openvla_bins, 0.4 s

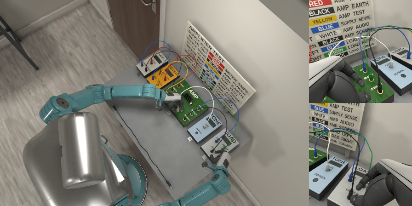R 301 258 1230, -26 -4 97, 81 -56 19, 6, tips 15 32 124, 15 62 125, 6 44 72. L 128 36 1317, 30 69 66, -85 50 -14, 6, tips 15 -32 124, 15 -63 125, 7 -43 74. Base. Camera 1348, 0 -36 -93

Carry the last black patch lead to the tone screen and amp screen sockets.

105 139 110 110 164 117 15 128 128 128 128 128 128 128 128 130 81 97 127 153 175 149 17 128 128 128 128 128 128 128 128 128 128 128 128
